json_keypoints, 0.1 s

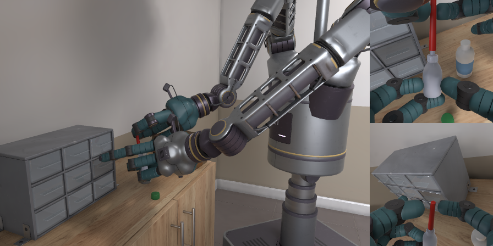R 862 116 201, 93 -7 -35, -23 -87 -44, 22, tips 0 -27 208, 37 163 208, 0 23 211, -37 160 210. L 849 173 102, 49 -76 -44, -87 -44 -21, 28, tips 0 31 207, 37 -130 229, 0 -25 209, -37 14 217. Camera 1031 1057 442, -35 -91 -21, -94 35 0
{"right": {"points": [750.1, 124.9, 242.6, 867.1, 134.2, 210.1, 857.5, 97.8, 191.8], "thumb": [0.0, -26.7, 207.6], "index": [36.8, 162.6, 208.0], "middle": [0.0, 23.4, 210.6], "ring": [-36.8, 160.3, 210.1]}, "left": {"points": [790.4, 263.7, 154.7, 827.8, 162.3, 97.4, 869.5, 183.2, 107.5], "thumb": [0.0, 30.6, 207.3], "index": [36.8, -130.3, 229.4], "middle": [0.0, -25.4, 209.5], "ring": [-36.8, 14.4, 217.4]}}

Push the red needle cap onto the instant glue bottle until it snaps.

{"right": {"points": [751.2, 117.4, 258.7, 868.3, 126.9, 226.2, 858.5, 90.2, 207.7], "thumb": [0.0, -26.8, 207.5], "index": [36.9, 163.3, 207.4], "middle": [0.0, 23.6, 210.5], "ring": [-36.9, 163.3, 207.0]}, "left": {"points": [790.3, 263.6, 155.0, 834.1, 165.5, 99.2, 862.9, 179.9, 106.2], "thumb": [0.0, 29.5, 206.4], "index": [36.9, -129.9, 229.5], "middle": [0.0, -22.9, 208.4], "ring": [-36.9, 14.9, 217.0]}}
